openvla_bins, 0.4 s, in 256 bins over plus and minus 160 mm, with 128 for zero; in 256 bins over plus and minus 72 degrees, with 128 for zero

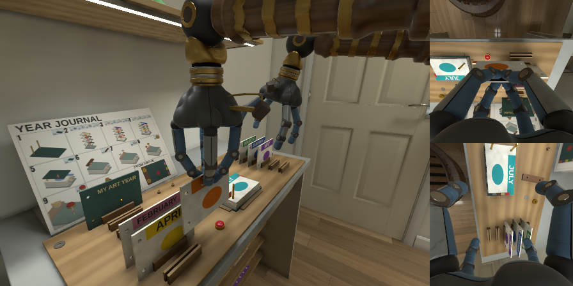R 171 -34 662, -27 90 33, -13 -38 92, 177, tips 0 -98 179, 99 0 179, 0 99 179, -99 0 179. L -14 67 409, 0 95 30, 13 30 -95, 4, tips 0 11 178, 11 0 178, -1 -13 178, -13 -1 178. Base. Camera 1168, -1 -95 -30

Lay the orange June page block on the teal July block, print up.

116 129 120 137 91 145 231 128 128 128 128 128 128 128 128 128 128 128 128 155 94 180 126 110 108 0 128 128 128 128 128 128 128 128 128 128 128 128 128 128 128
